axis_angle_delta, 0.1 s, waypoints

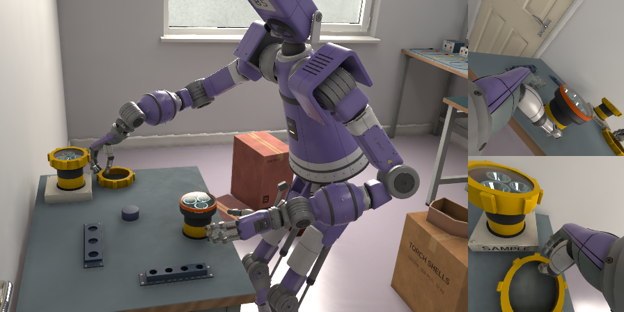R 575 -338 34, 9 19 -98, 78 -62 -5, 23, tips 15 28 124, 21 66 125, 4 66 125, -13 66 122. L 349 149 62, 55 -79 -28, -82 -57 0, 96, tips 15 12 123, 21 -104 125, 4 -107 125, -12 -107 122. Base. Camera 880 1245 794, -42 -82 -40, -90 43 6

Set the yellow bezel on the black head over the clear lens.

right position: -0.1 -0.1 -0.2; rotation: 0.14 0.16 0.98 0.8; gripper: 1.5; thumb: 0.0 0.4 0.0; index: 0.0 -0.3 0.0; middle: 0.0 -0.3 0.0; ring: 0.0 -0.5 0.0
left position: 0.1 -0.1 0.0; rotation: 0.24 0.62 -0.75 0.4; gripper: 9.6; thumb: 0.0 0.0 0.0; index: 0.0 -0.2 -0.1; middle: 0.0 0.0 0.0; ring: 0.0 -0.1 0.0
base: 0.0 0.0 0.0
